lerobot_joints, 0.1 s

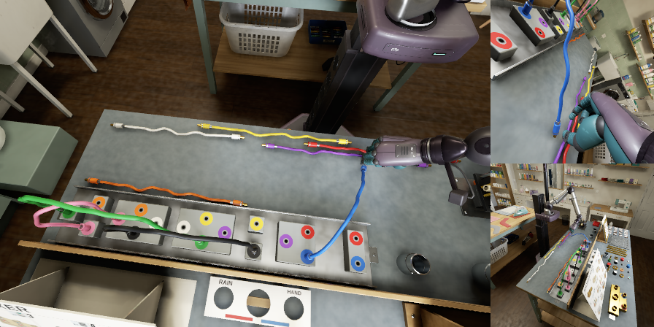R joints -33 55 -31 103 -12 48 103, 445 -50 932, -27 0 -96, 1 -100 0, 12, tips 15 28 125, 15 66 125, 6 44 74, -10 40 66, -21 39 59. Torso joints 805. Base. Camera 753 -376 1506, -41 -5 -91, -13 99 1
{"j1.pos": -32.8, "j2.pos": 55.3, "j3.pos": -31.4, "j4.pos": 102.6, "j5.pos": -11.9, "j6.pos": 47.8, "j7.pos": 102.9, "grip.pos": 13, "thumb_x.pos": 15.1, "thumb_y.pos": 27.7, "thumb_z.pos": 124.6, "index_x.pos": 15.4, "index_y.pos": 65.9, "index_z.pos": 125.1, "middle_x.pos": 6.0, "middle_y.pos": 43.6, "middle_z.pos": 74.5, "ring_x.pos": -10.2, "ring_y.pos": 39.9, "ring_z.pos": 66.4, "little_x.pos": -21.1, "little_y.pos": 38.9, "little_z.pos": 59.3, "t1.pos": 804.9, "forward.pos": 0.0, "left.pos": 0.0, "turn_left.pos": 0.0}

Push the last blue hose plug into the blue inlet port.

{"j1.pos": -28.0, "j2.pos": 57.4, "j3.pos": -30.7, "j4.pos": 95.7, "j5.pos": -3.6, "j6.pos": 59.7, "j7.pos": 107.7, "grip.pos": 13, "thumb_x.pos": 15.2, "thumb_y.pos": 28.1, "thumb_z.pos": 124.3, "index_x.pos": 15.5, "index_y.pos": 66.2, "index_z.pos": 124.8, "middle_x.pos": 6.2, "middle_y.pos": 43.3, "middle_z.pos": 73.8, "ring_x.pos": -10.3, "ring_y.pos": 39.9, "ring_z.pos": 65.9, "little_x.pos": -21.5, "little_y.pos": 38.9, "little_z.pos": 59.3, "t1.pos": 804.9, "forward.pos": 0.0, "left.pos": 0.0, "turn_left.pos": 0.0}
